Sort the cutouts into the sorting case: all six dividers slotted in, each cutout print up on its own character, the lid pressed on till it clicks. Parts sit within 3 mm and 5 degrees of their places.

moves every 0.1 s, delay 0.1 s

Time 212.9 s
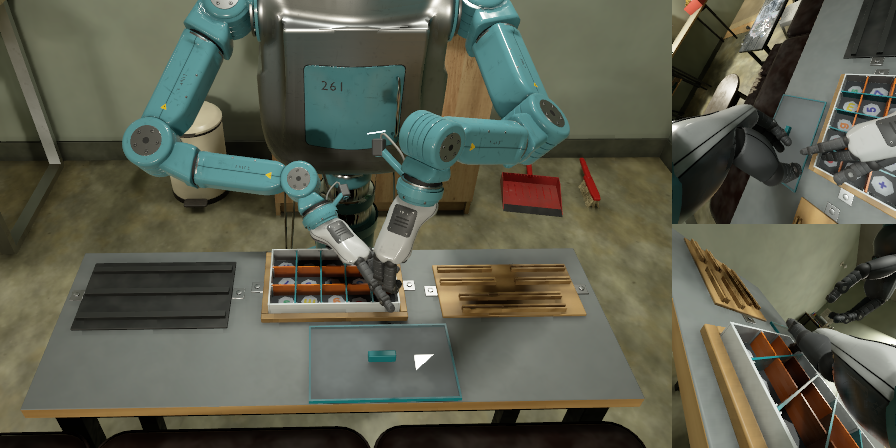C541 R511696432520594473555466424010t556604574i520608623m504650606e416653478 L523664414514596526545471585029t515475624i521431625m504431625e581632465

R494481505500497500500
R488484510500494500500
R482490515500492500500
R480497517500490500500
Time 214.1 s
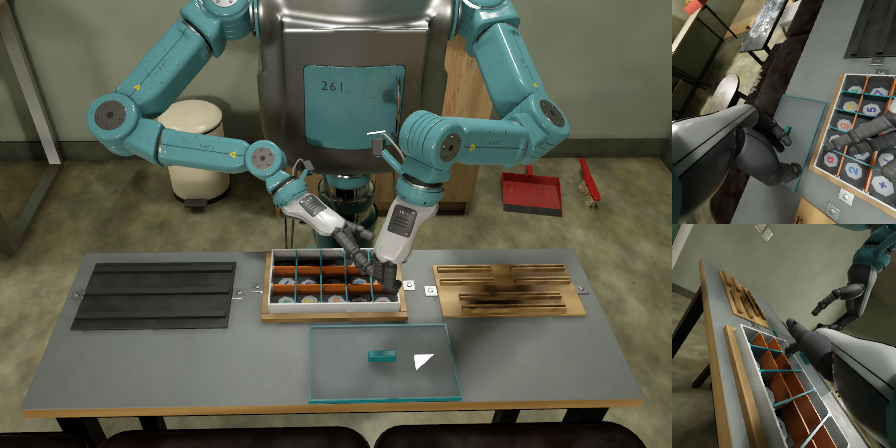C541 R501689441525594476568466435010t556604574i520608623m504650606e401644483 L523664414514596526545471585029t515475624i521431625m504431625e581632465

R501520501499500499500
R501518501
R500514500
R500510499500499500500
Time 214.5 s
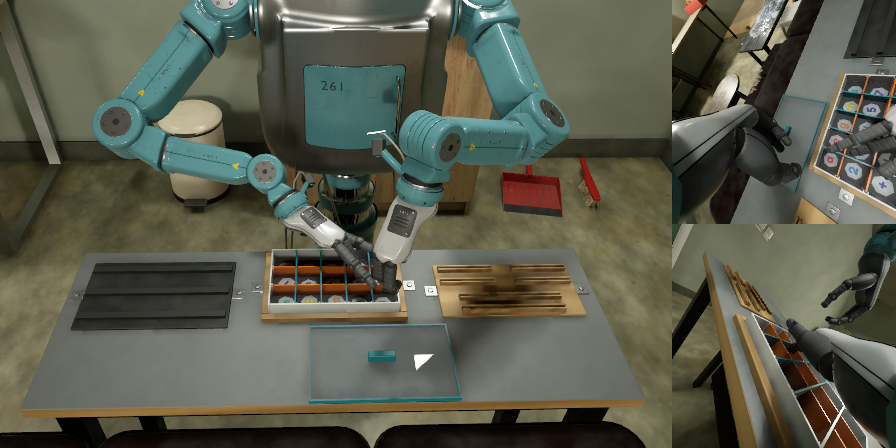C541 R501696442525594476567465435010t556604574i520608623m504650606e402648485 L523664414514596526545471585029t515475624i521431625m504431625e581632465

R497505497500494500500
R494502496500488500500
R492501493500485500500
R494500491500486500500
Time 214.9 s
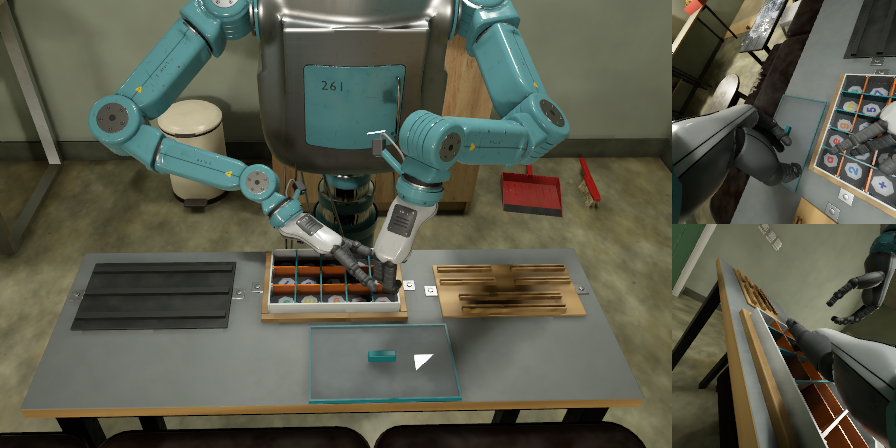C541 R500698441528593478574464443010t556604574i520609623m504650606e401645484 L523664414514596526545471585029t515475624i521431625m504431625e581632465

R496496493500492500500i500499500
R498491497i499500500
R500482500i500501500
R503476502
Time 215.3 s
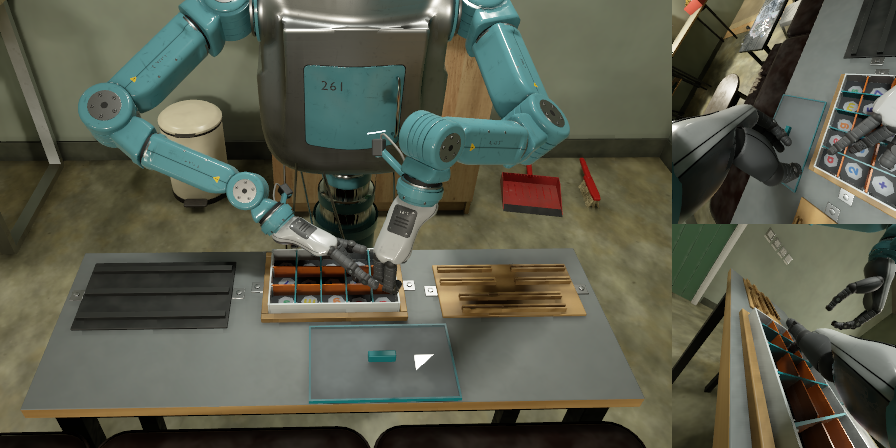C541 R498696438530593481580464451010t556604574i520608623m504650606e399638481 L523664414514596526545471585029t515475624i521431625m504431625e581632465

R516480505501505500500e508500493
R529489508501510500500e520519493
R533496509500511500500e526527494
R526499507499510500500
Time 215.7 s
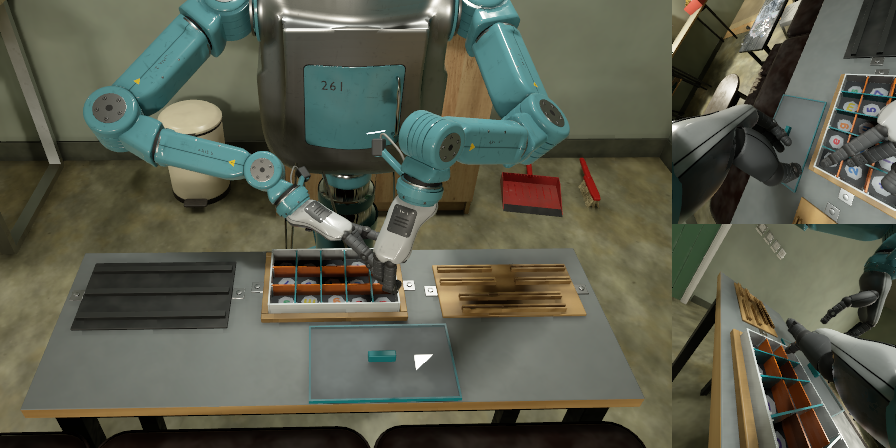C541 R506689441528594480575465444010t556604574i520609623m504650606e402638478 L523664414514596526544471585029t515475624i521431625m504431625e581632465

R515500504
hold
R501500500500500500500
hold
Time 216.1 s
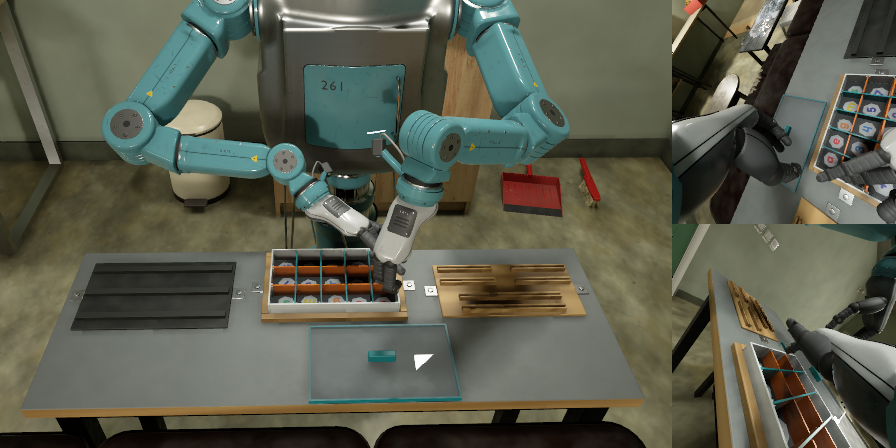C541 R512689442527594477571465439010t556604574i520609623m504651606e409645477 L523664414514596526545471585029t515475624i521431625m504431625e581632465

hold
R499508501
R499515501501501501500
R499518501
R500516501
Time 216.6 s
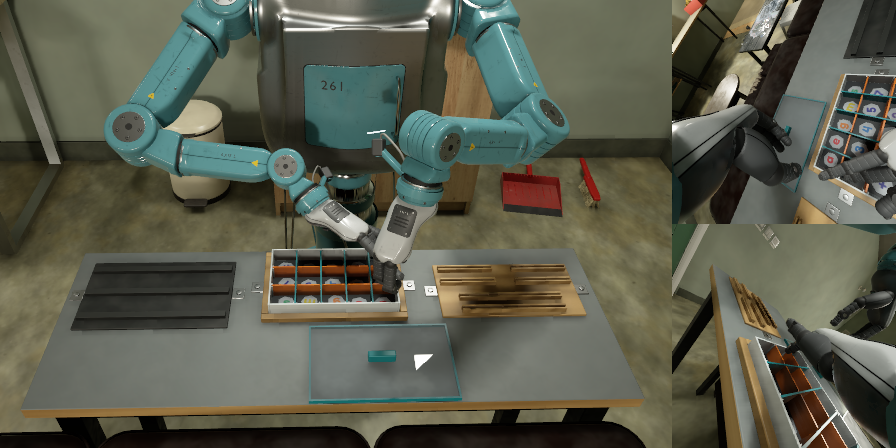C541 R511693442526594477571466438010t556604574i520609623m504651606e409646478 L523664414514596526545471585029t515475624i521431625m504431625e581632465

R500513500500501500500
R500509500
R501505502500506500500
R502502505500512500500
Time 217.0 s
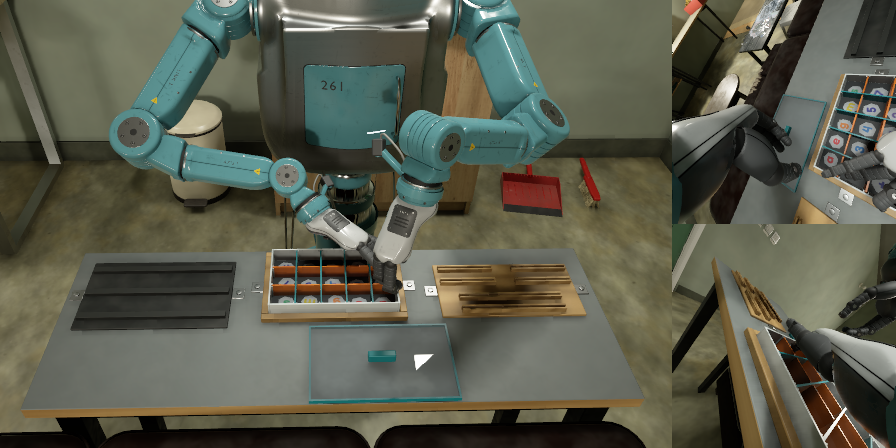C541 R511698442525594477570466437010t556604574i520609623m504651606e410650480 L523664414514596526545471585029t515475624i521431625m504431625e581632465

R506500507500515500500e515518505
R508499506500514500500
R507497504500509501500
R503492502
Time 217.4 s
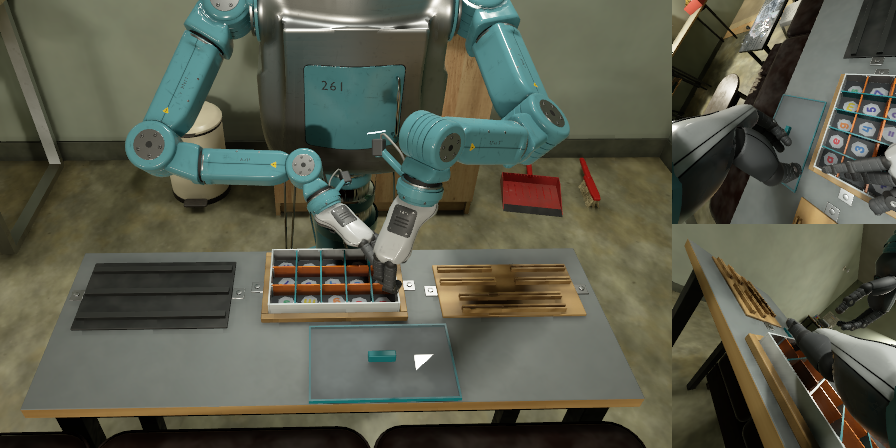C541 R514698445521594473556466425010t556604574i520609623m504651606e415656482 L523664414514596526545471585029t515475624i521431625m504431625e581632465

R500483500
R499478498500499500500
R498480491500494500500
R496486482500488500500
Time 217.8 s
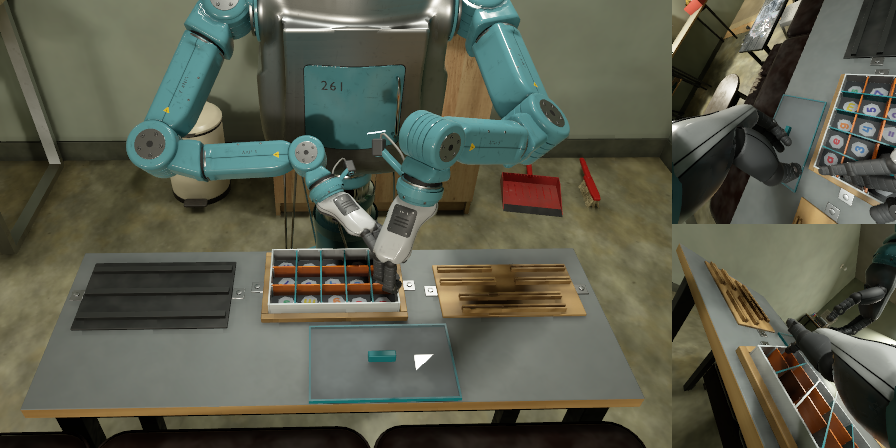C541 R514691444520594473556466424010t556604574i520609623m504651606e417656480 L523664414514596526545471585029t515475624i521431625m504431625e581632465

R494494474500484500500
R493499471500483500500
R494501473500484500500e490468486
R494500477500486499500
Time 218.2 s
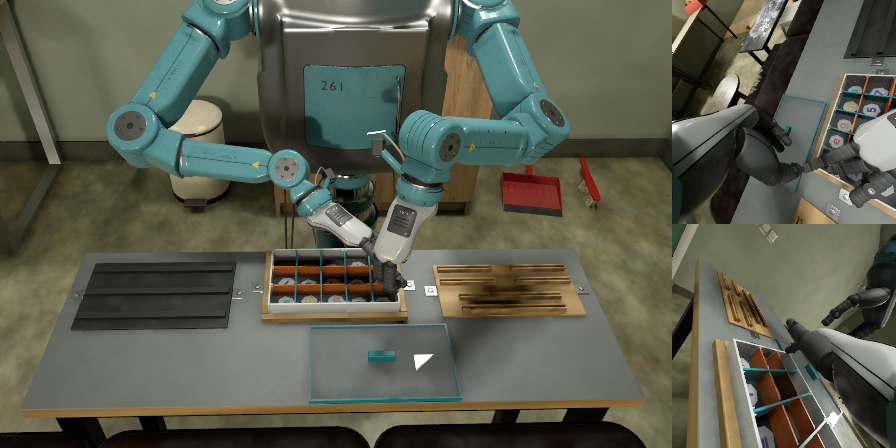C541 R512689434525594478572467439010t556604574i520609623m504651606e411645476 L523664414514596526544471585029t515475624i521431625m504431625e581632465

R496499486500492499500
R498500494
hold
hold
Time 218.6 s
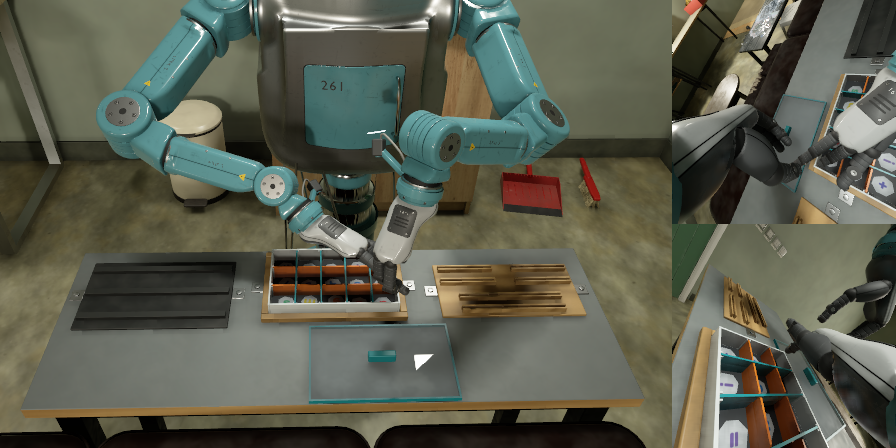C541 R510689429528594480577466447010t556604574i520609623m504651606e410637472 L523664414514596526544471585029t515475624i521431625m504431625e581632465

R499501498500492500500
R498501495500485499500
R497501493500482498500
R497502493500484498500
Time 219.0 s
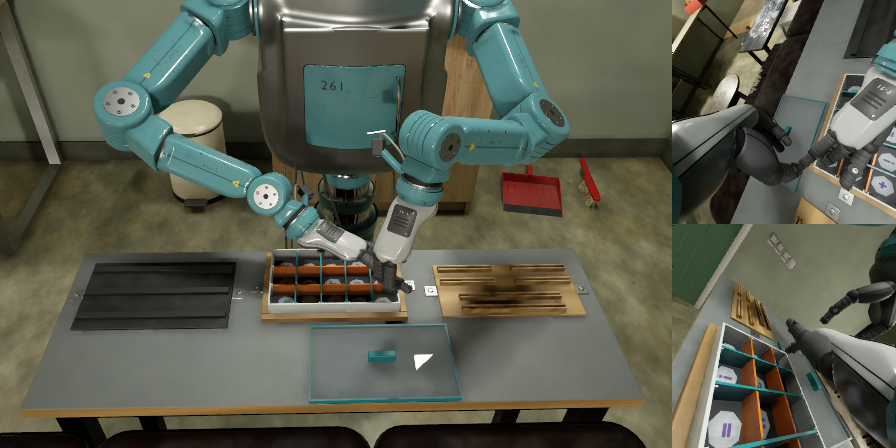C541 R510689428531594485584465458010t556604574i520609623m504651606e410631469 L523664414514596526544471585029t515475624i521431625m504431625e581632465

R496508492499489499500
R496517494
R498520498500498500500
R499517500
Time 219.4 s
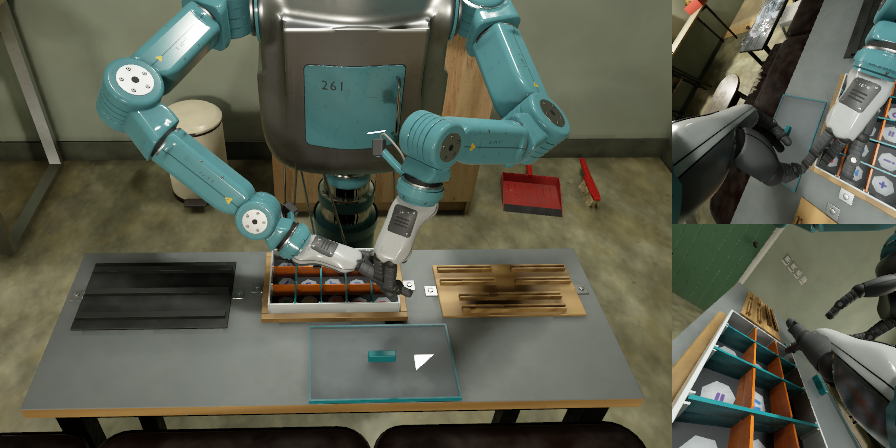C541 R509694426534593488588464470010t556604574i520609623m504651605e416618463 L523664414514596526544471585029t515475624i521431625m504431625e581632465

R501512500
R501509502501501500500
R502505506501506500500
R502502510500511500500
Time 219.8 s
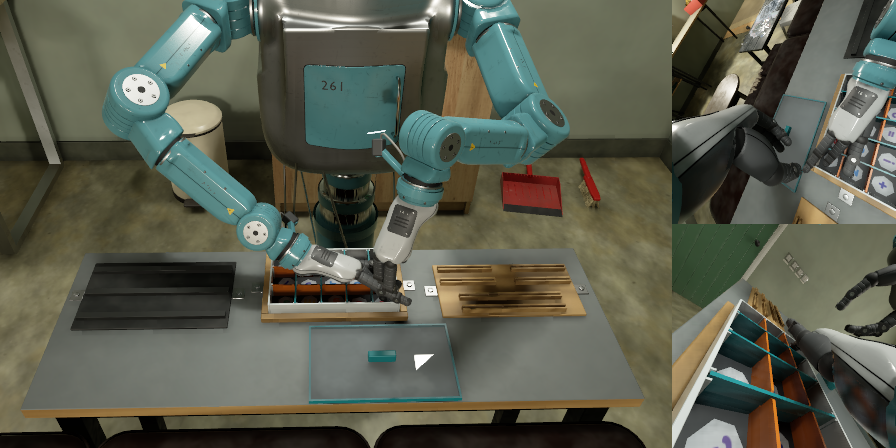C541 R509698426535593488588464469010t556604574i520609623m504651605e418621463 L523664414514596526545471585029t515475624i521431625m504431625e581632465

R499501509500515500500
R498501505499516501500
R503501504499516501500i499500500
R506499505499515500500
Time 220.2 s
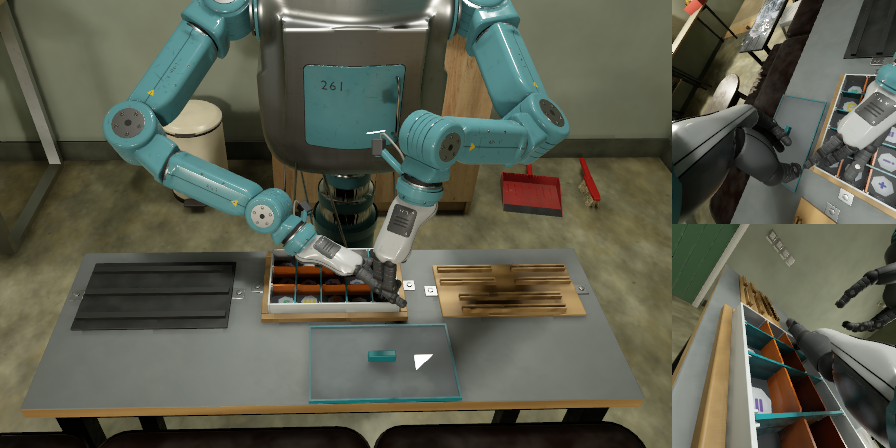C541 R509699429531593482580464452011t556604574i521610622m504651605e410644475 L523664414514596526545471585029t515475624i521431625m504431625e581632465

R505496504500510500500i500499500
R502491501
R501483500
R499477502i500501500
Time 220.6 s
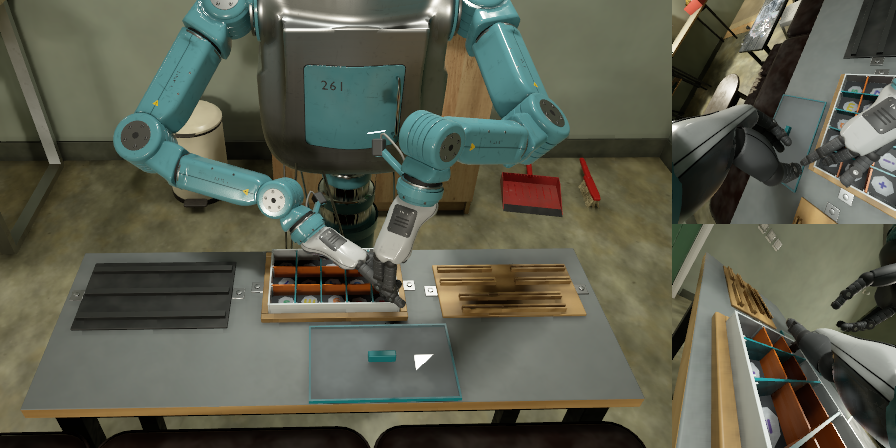C541 R511696430528593478574464442011t556604574i520609623m504651605e412653481 L523664414514596526545471585029t515475624i521431625m504431625e581632465

R490480513500494499500
R480487524500488499500
R474494530500485500500e466470507
R473499531500485500500e468468507
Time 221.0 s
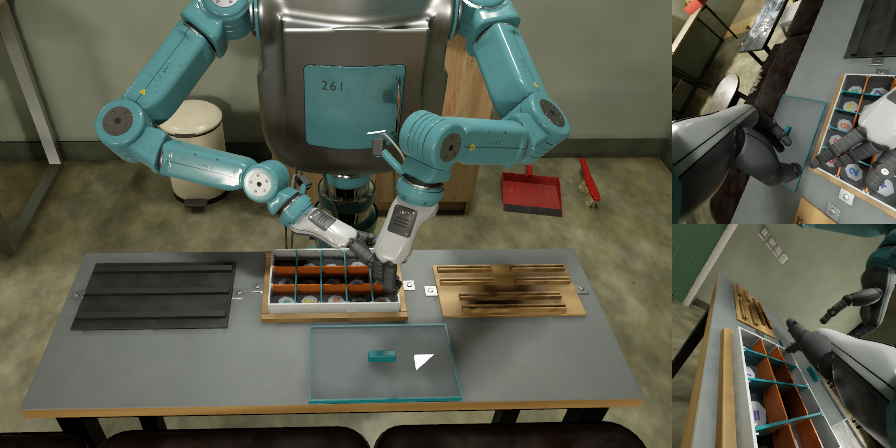C541 R505689437531593481579464451011t556604574i520610622m504651605e405646481 L523664414514596526545471585029t515475624i521431625m504431625e581632465

R477501526500487500500
R483501520501490500500
R491501511
R497501504
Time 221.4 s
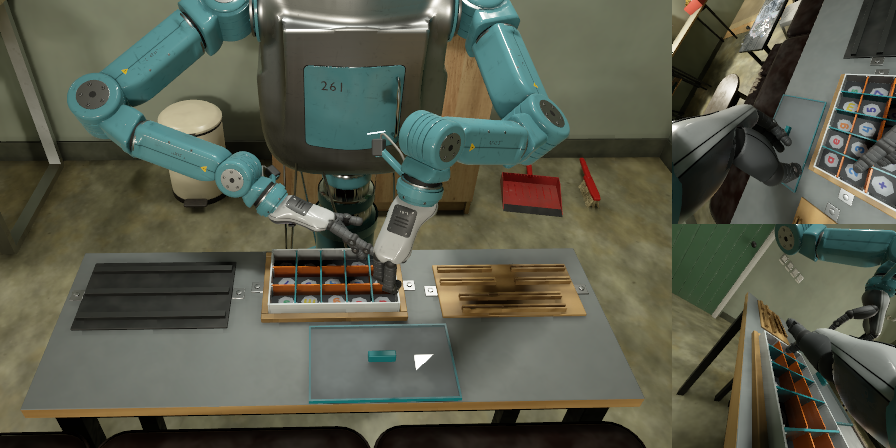C541 R497689447534593486586464464011t556604574i520610622m504651605e394635484 L523664414514596526545471585029t515475624i521431625m504431625e581632465

hold
R500500500
hold
R500505500
R500513501499499499500
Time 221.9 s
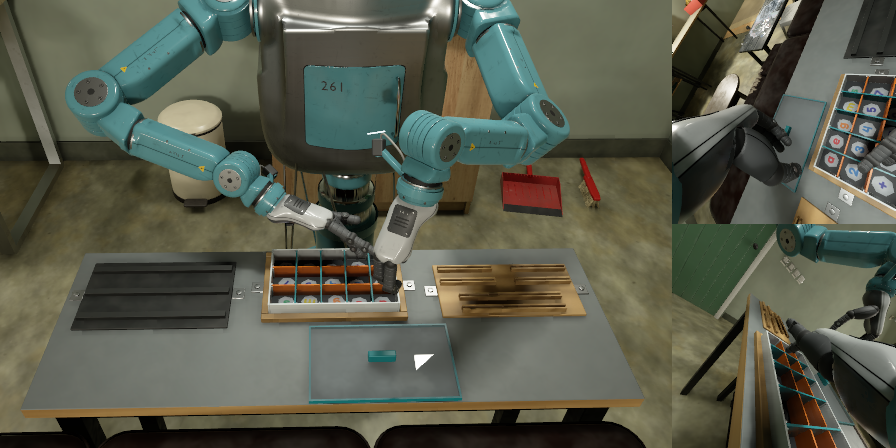C541 R497689448534593487586464465011t556604574i520610622m504651605e393634484 L523664414514596526545471585029t515475624i521431625m504431625e581632465

R500519501
R500520500499500499500
R500517500
R500512500500500499500
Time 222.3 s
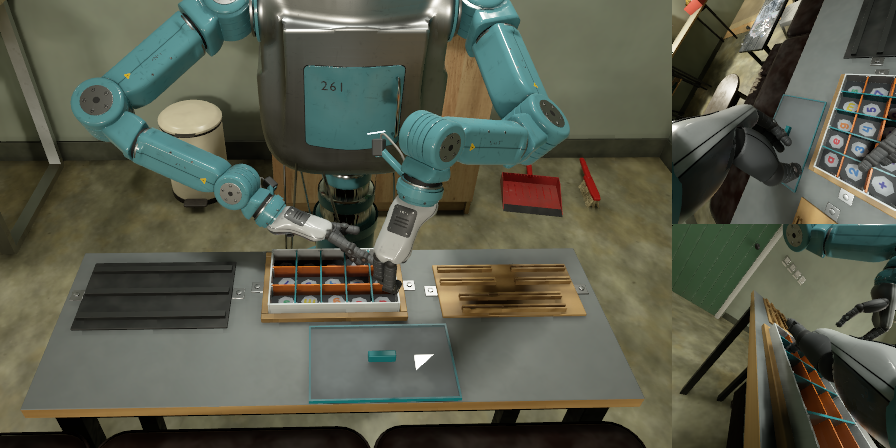C541 R497697448535593486586462466011t556604574i520610622m504651605e395638485 L523664414514596526545471585029t515475624i521431625m504431625e581632465

R500507499500497499500
R499503498500492500500
R498501496500489500500
R498500492500489500500
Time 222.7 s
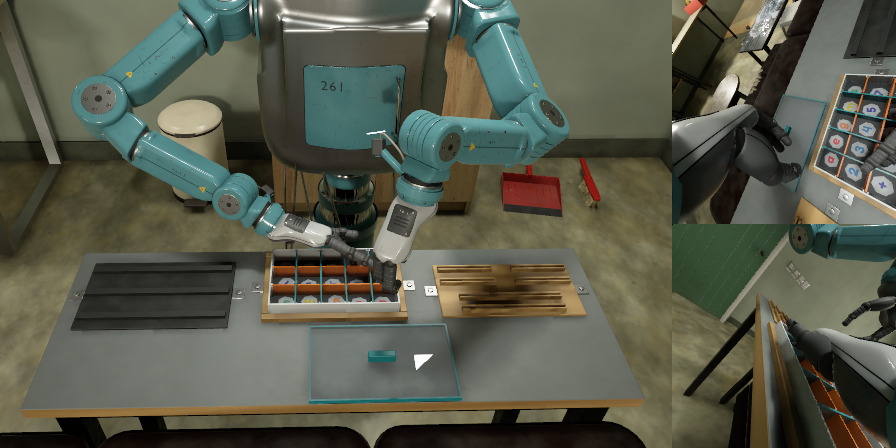C541 R497699447537592488588461472011t556604574i520611622m504651605e396635482 L523664414514596526544471585029t515475624i521431625m504431625e581632465

R497498491500491501500
R496495494
R498490499
R500483501
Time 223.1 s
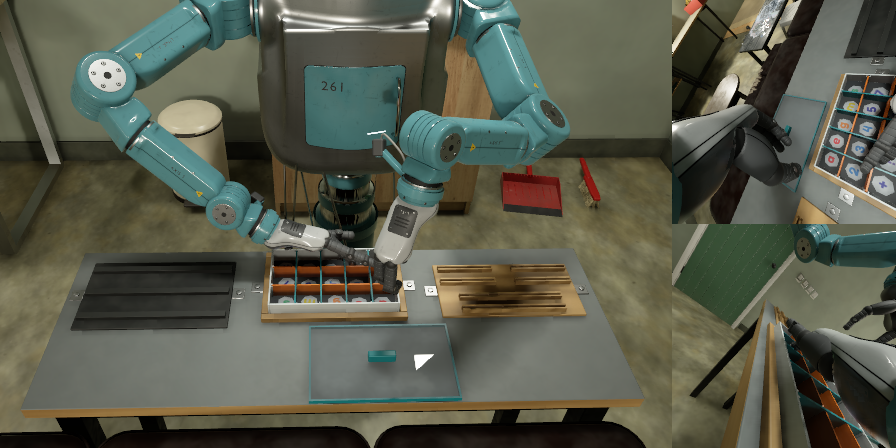C541 R496698445537592492590462481011t556604574i520610622m504651605e403618470 L524664414514596526544471585029t515475624i521431625m504431625e581632465

R498480502500502500500
R495482505500505500500
R492487510501509499500
R487494512501512499500
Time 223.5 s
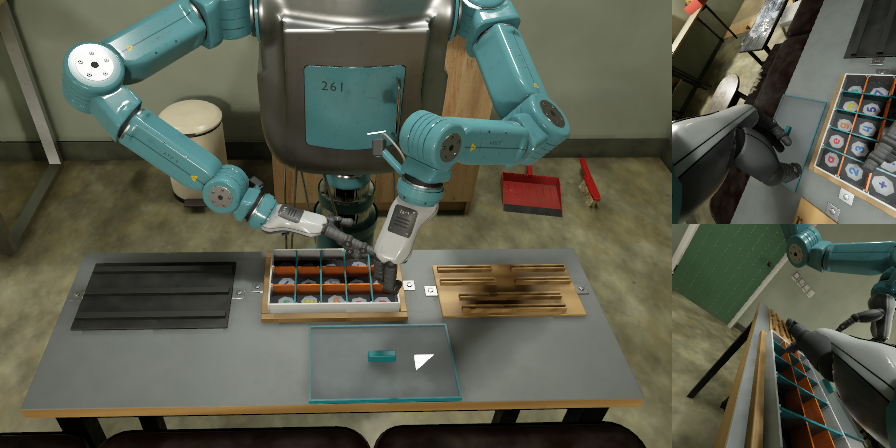C541 R494690446537592490589462477011t556604574i520610622m504651605e399616473 L523664414514596526545471585029t515475624i521431625m504431625e581632465

R482500511500514500500
R482502509499514501500
R486501507499512500500i500501500
R492500504
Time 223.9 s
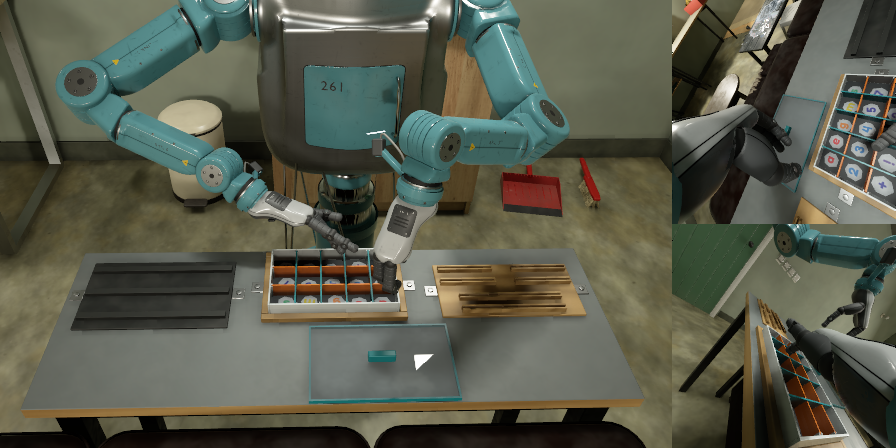C541 R488690450534593483583462460011t556604574i520610622m504651605e387633491 L523664414514596526545471585029t515475624i521431625m504431625e581632465

hold
R501500500500500500500
hold
hold
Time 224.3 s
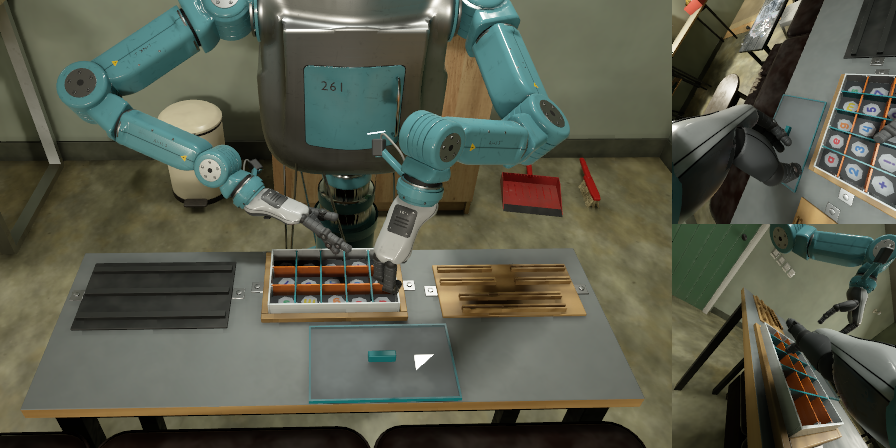C541 R486690451534592482582462457011t556604574i520609623m504651605e386635496 L523664414514596526545471585029t515475624i521431625m504431625e581632465

R500509500500500499500
R500517499
R501520499499500499500
R501518499499500499500
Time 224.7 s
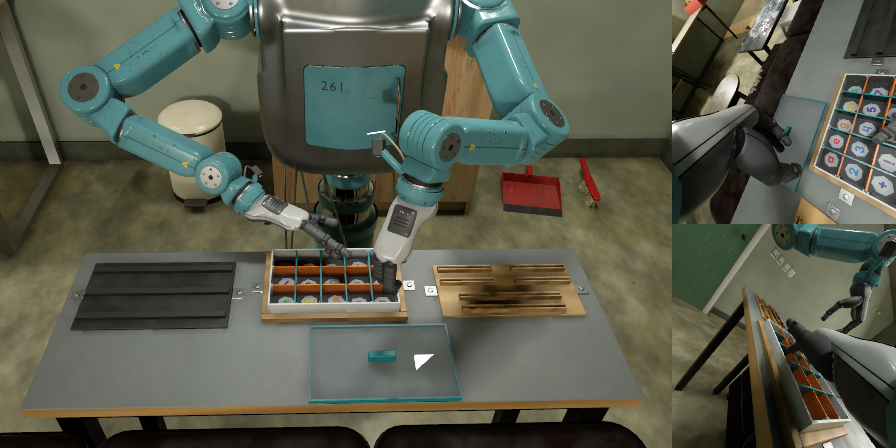C541 R486694451535592482581461457011t556604574i520609623m504651605e386637496 L523664414514596526544471585029t515475624i521431625m504431625e581632465

R500514499
R500510499500499499500
R501505499500494500500
R500502498500489500500
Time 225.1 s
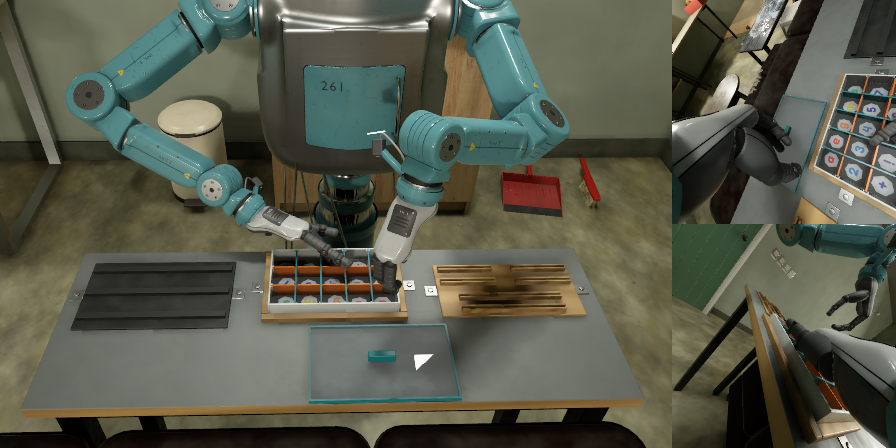C541 R487699451537591482581459459011t556604574i520610622m504651605e388641497 L523664414514596526545471585029t515475624i521431625m504431625e581632465

R500501496500487500500
R500500496500488500500
R499497498500492501500
R499492500
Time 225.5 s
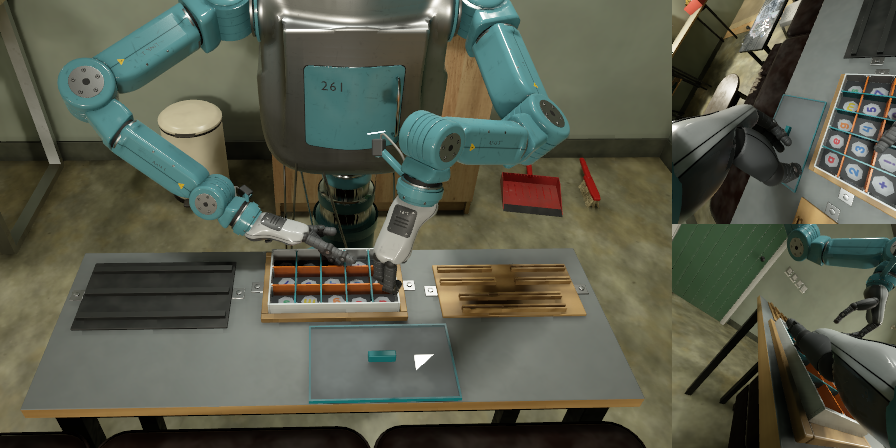C541 R487699449539591488587459473011t556604574i520610622m504651605e391628484 L523664414514596526544471585029t515475624i521431625m504431625e581632465

R499484501i500501500
R501479499
R512480496
R522486494
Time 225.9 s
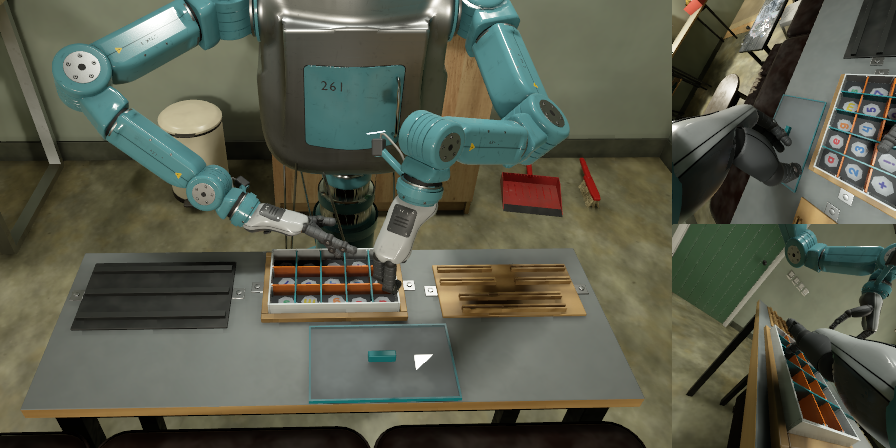C541 R487692449539591488588459474011t556604574i520610622m504652605e391620482 L523664414514596526545471585029t515475624i521431625m504431625e581632465

R525494493
R521499493
R512500496
R505500499
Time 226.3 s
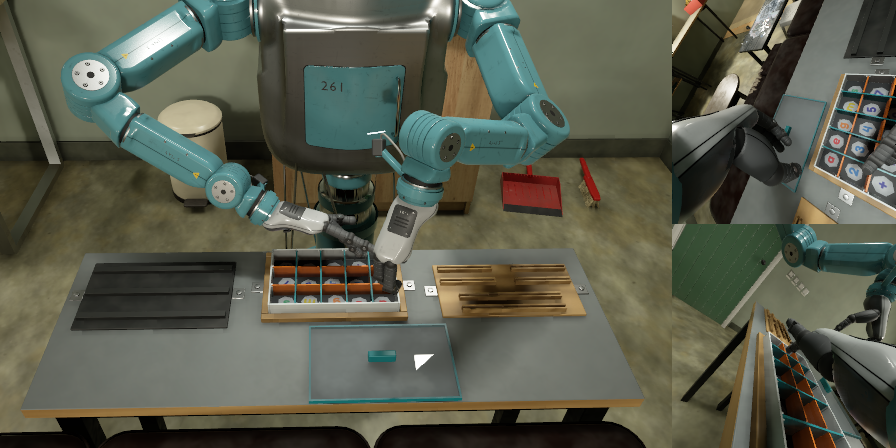C541 R497690446539592489588460474012t556604574i520610622m504652605e396622477 L523664414514596526544471585029t515475624i521431625m504431625e581632465

hold
hold
hold
hold
R498501500501500502500
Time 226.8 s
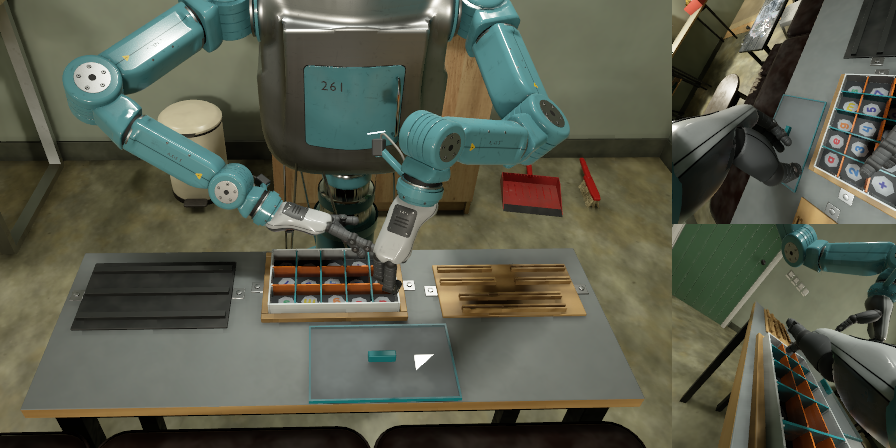C541 R497690446539591488588460474012t556604574i520610622m504652604e396623477 L523664414514596526545471585029t515475624i521431625m504431625e581632465

R497503500502500505500
R498509500
R500516500
R500516500
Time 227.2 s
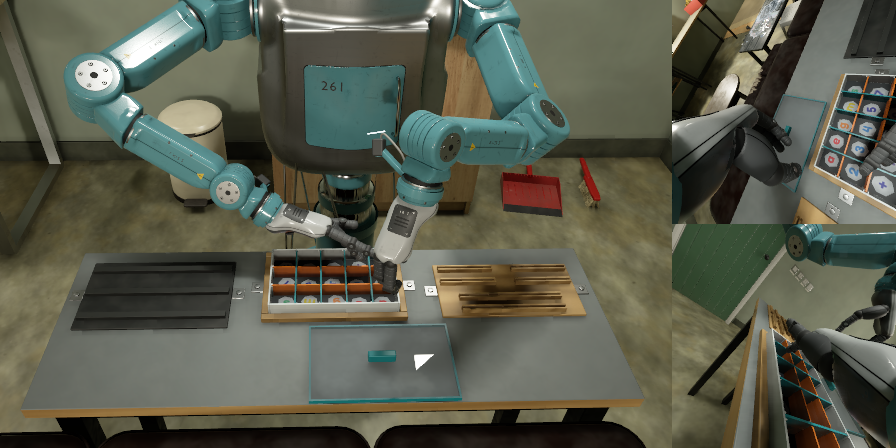C541 R496693446535593490589464474012t556604574i520610622m504652604e398622475 L523664414514596526545471585029t515475624i521431625m504431625e581632465

R500513500
R500510500
R500508500500499500500
R499505499500495500500
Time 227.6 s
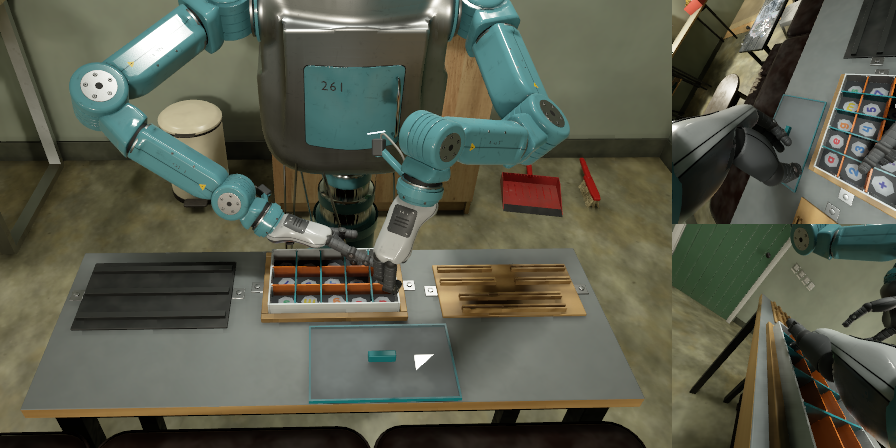C541 R496698446535593490590464474012t556604574i520610622m504652604e399626476 L523664414514596526545471585029t515475624i521431625m504431625e581632465

R498502496500490500500
R497500491500488500500
R497499489500488501500
R497496493500492501500
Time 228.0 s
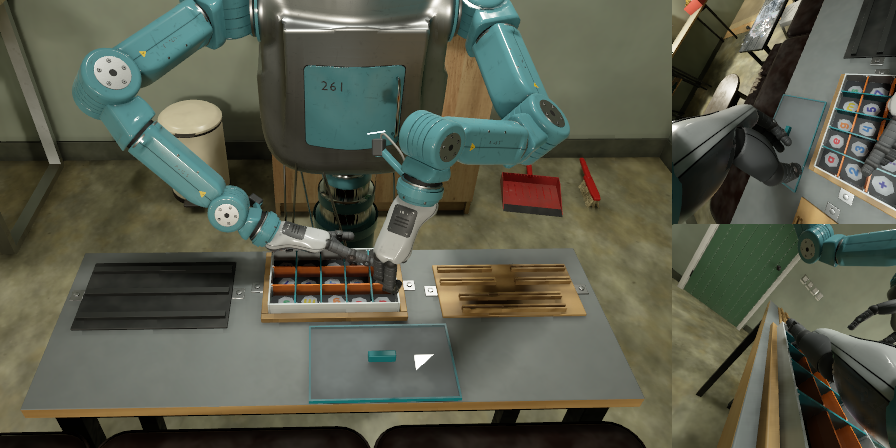C541 R496699444536593495592463487012t556604574i520611622m504652604e406616468 L523664414514596526544471585029t515475624i521431625m504431625e581632465

R498492497
R500485500
R500479500
R497480495500504500500
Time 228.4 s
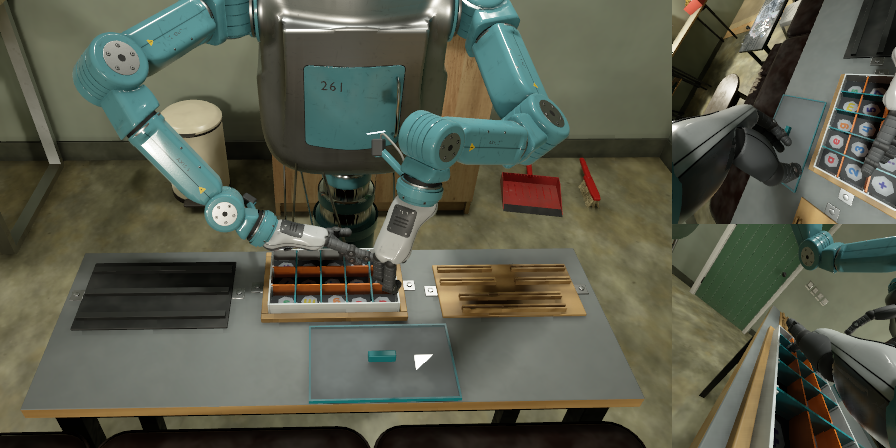C541 R495694443536593496593464491012t556604574i520611622m504652604e411608465 L523664414514596526545471585029t515475624i521431625m504431625e581632465

R494485490500510500500
R492492485501514500500
R490498483500516500500
R490501481500518500500m500501498
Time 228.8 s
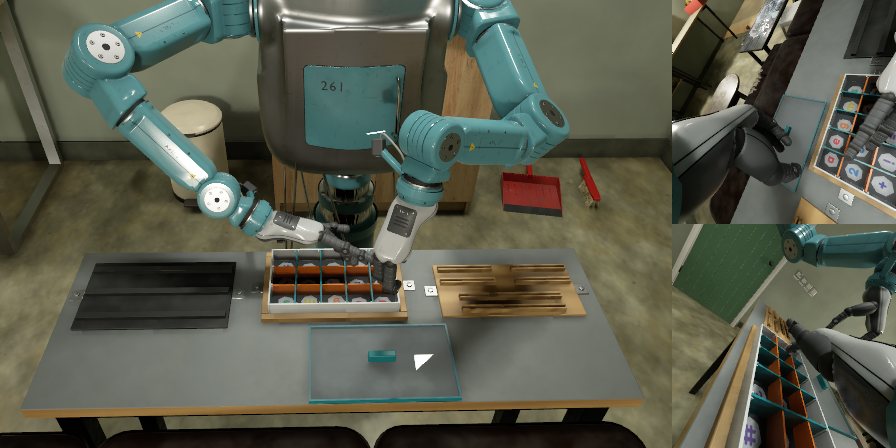C541 R492689438535593492591464477012t556604574i520611622m504652604e405606468 L523664414514596526545471585029t515475624i521431625m504431625e581632465

R489502481500518500500
R488501482500516500500
R489500484499515500500
R493500490499510500500
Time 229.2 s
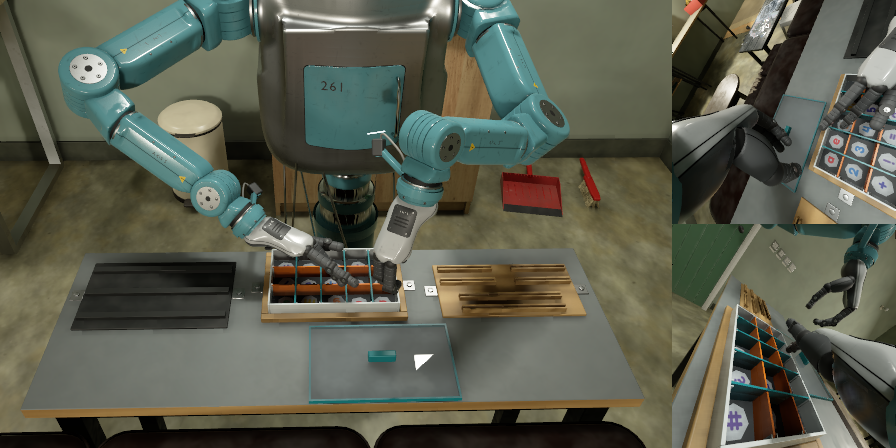C541 R488689430531594484583465456011t556604574i520611622m504650606e396620476 L523664414514596526545471585029t515475624i521431625m504431625e581632465

hold
hold
hold
hold
R503502504498505497500
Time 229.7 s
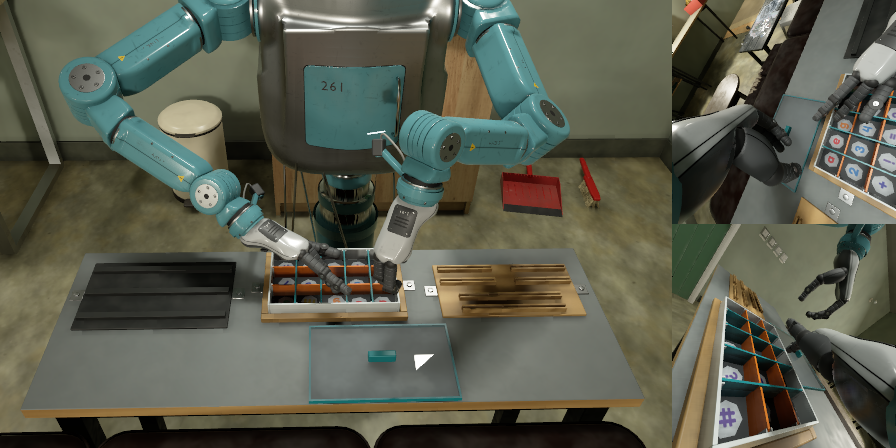C541 R487689428530593481580464451011t556604574i520611622m504650606e394626480 L523664414514596526545471585029t515475624i521431625m504431625e581632465

R505503507496511495500
R502510507497512496500
R501516504497509497500
R502519502
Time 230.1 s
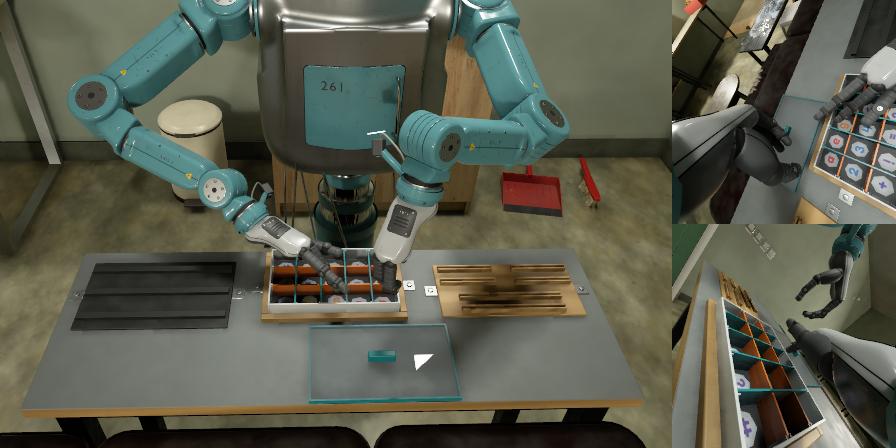C541 R488691430532591475572459444011t556604574i520611622m504650606e393639488 L523664414514596526545471585029t515475624i521431625m504431625e581632465

R501519501
R500514500
R500511500
R502506501500505500500
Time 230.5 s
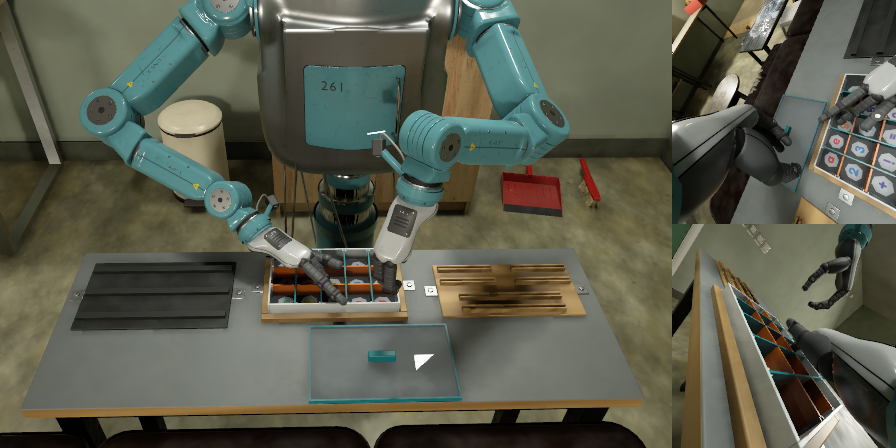C541 R488698431533590472569457442011t556604574i520611622m504650606e395647492 L523664414514596526545471585029t515475624i521431625m504431625e581632465

R503502503500512500500
R502501505500515500500e509524518
R502500504500516500500
R501497502500511500500
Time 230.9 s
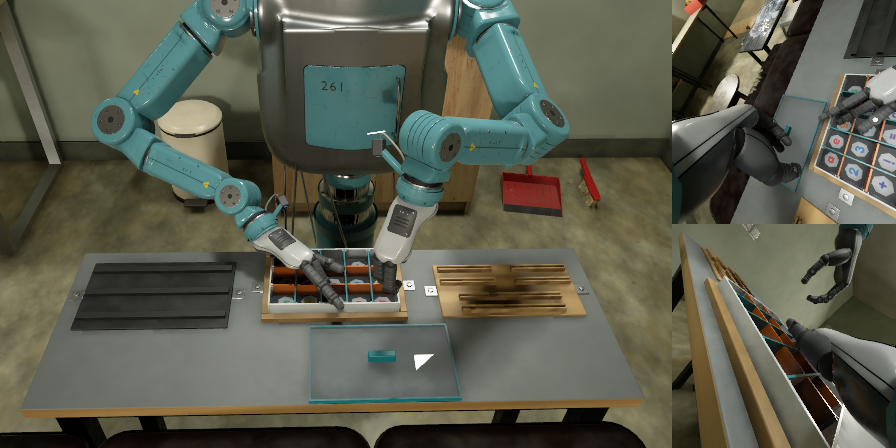C541 R489700432529590468561457433011t556604574i520611622m504650606e397654497 L523663414514596526545471585029t515475624i521431625m504431625e581632465

R501493501500505500500
R500485500
R500477501
R505478512500495500500
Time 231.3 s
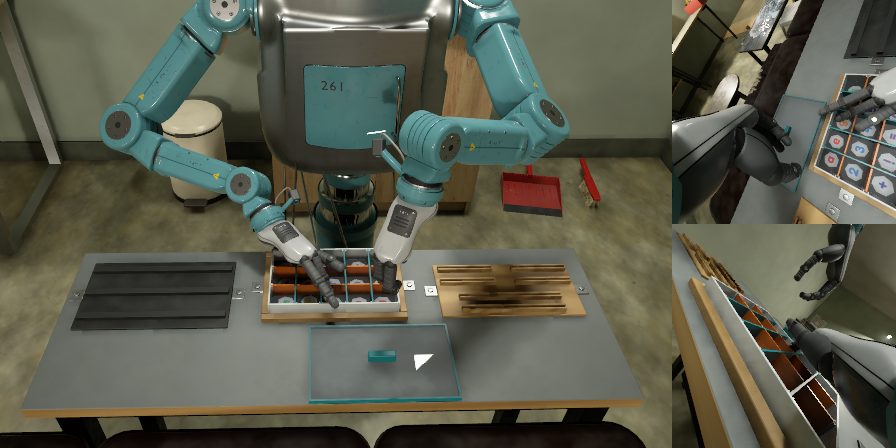C541 R489697432526590466553457427011t556604574i520611622m504650606e399657499 L523664414514596526545471585029t515475624i521431625m504431625e581632465

R512485527500489500500
R516494538500485500500
R517499540500485500500
R515501534500487500500
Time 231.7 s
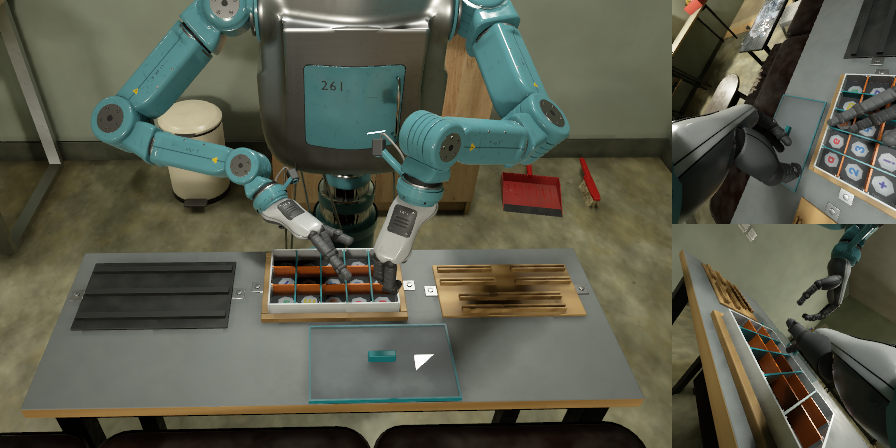C541 R493690442530590469562457435011t556604574i520611622m504650606e396653499 L523664414514596526545471585029t515475624i521431625m504431625e581632465

R512501526500490500500
R507501515500494500500
hold
R500500501
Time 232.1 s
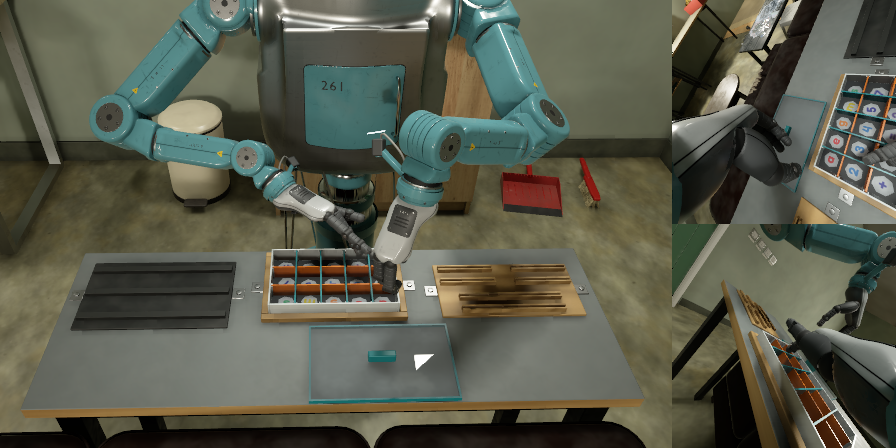C541 R498690453534590473571457445011t556604574i520611622m504650606e395653500 L523664414514596526545471585029t515475624i521431625m504431625e581632465

hold
hold
R500508500501500500500e501500498
R500516500
R500519500
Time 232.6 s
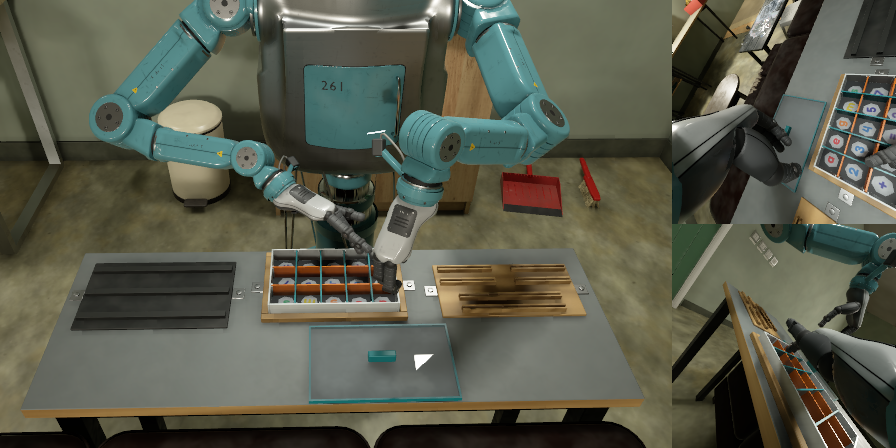C541 R498691453534590474571457445011t556604574i520611622m504650606e395653500 L523664414514596526545471585029t515475624i521431625m504431625e581632465

R500517500
R500514500
R500509500
R498505500
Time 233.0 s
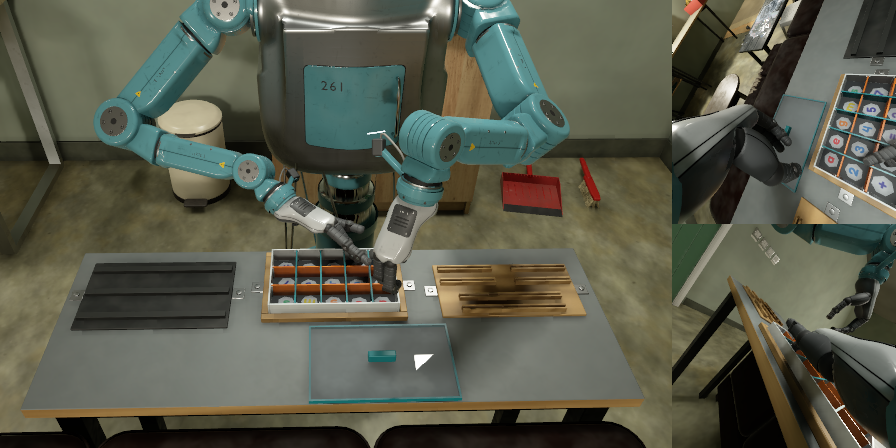C541 R498698453534590474571457444011t556604574i520611622m504650606e396656502 L523664414514596526545471585029t515475624i521431625m504431625e581632465

R497502499
R498498499i500499500
R499492500
R500484500
